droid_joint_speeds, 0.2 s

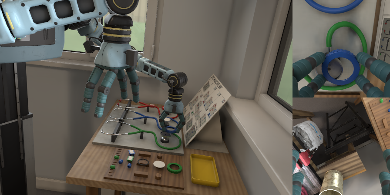R joints 81 17 -67 75 -104 107 144, 535 -68 334, 0 0 -100, 0 100 0, 112, tips 19 -66 131, 19 66 131, -19 66 131, -19 -66 131. L joints 20 53 -26 78 -124 81 33, 456 444 63, 1 0 -100, 88 47 1, 42, tips 19 28 131, 19 -30 131, -19 -31 131, -19 29 131. Torso joints 846. Base. Camera 869 -474 522, -49 81 -31, 83 54 9

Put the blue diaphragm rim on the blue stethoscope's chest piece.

[0.00, 0.00, 0.00, 0.00, 0.00, 0.00, 0.00, 0.00, 0.000, 0.000, 0.000, 0.000, 0.000, 0.000, 0.000, 0.000, 0.000, 0.000, 0.000, 0.000, -0.60, 0.52, 0.33, 0.00, 0.47, -0.33, -0.37, 0.76, 0.000, 0.000, 0.000, 0.000, 0.000, 0.000, 0.000, 0.000, 0.000, 0.000, 0.000, 0.000, 0.000, 0.000, 0.000, 0.00]
